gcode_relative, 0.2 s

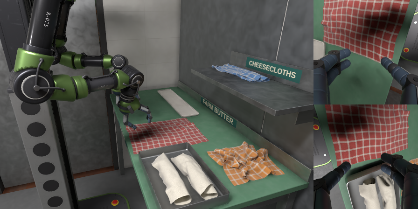R 295 -106 944, 46 17 -87, 89 -8 45, 56, tips 0 -37 146, 12 36 147, -12 36 147. L 296 106 945, 45 -16 -88, -89 -8 -45, 56, tips 0 37 145, 12 -36 147, -12 -36 147. Base. Camera 102 -948 1393, 28 88 -39, 95 -31 -1

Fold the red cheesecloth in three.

T1 G91 G1 X-21.1 Y-5.7 Z-18.9 A-4.2 B-3.1 C-0.2 S61.1
T1 M100 (thumb) 0.0 -1.3 0.0
T1 M100 (index) 0.0 1.3 0.0
T1 M100 (middle) 0.0 1.3 0.0
T2 G91 G1 X-20.4 Y11.6 Z-18.9 A4.1 B-3.2 C0.2 S61.2
T2 M100 (thumb) 0.0 1.3 0.0
T2 M100 (index) 0.0 -1.3 0.0
T2 M100 (middle) 0.0 -1.3 0.0
